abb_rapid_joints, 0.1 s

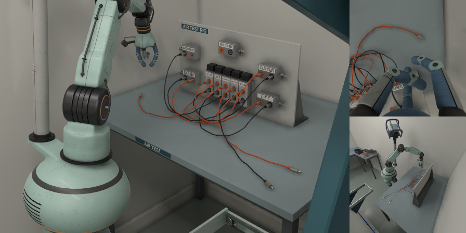R joints -36 27 79 -6 61 -2, 467 332 173, 7 5 -100, 77 64 9, 26, tips 0 28 102, 15 9 147, -15 9 146. Torso joints 249. Base. Camera -644 -1115 778, 59 68 -43, 74 -67 -4
MoveAbsJ [-35.6,27.4,78.9,-6.1,61.5,-1.9], vmax, fine, tool0;
g_MoveTo 26.0;
Set_thumb [0.0,28.1,102.3];
Set_index [14.8,8.6,146.8];
Set_middle [-15.3,8.8,146.0];
Set_torso [249.4];
Set_base [0.0,0.0,0.0];

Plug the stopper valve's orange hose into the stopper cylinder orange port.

MoveAbsJ [-37.7,33.2,74.6,-6.0,61.8,-3.7], vmax, fine, tool0;
g_MoveTo 25.8;
Set_thumb [0.0,28.0,102.4];
Set_index [14.7,8.6,146.8];
Set_middle [-15.2,8.8,146.1];
Set_base [-0.1,0.0,0.0];
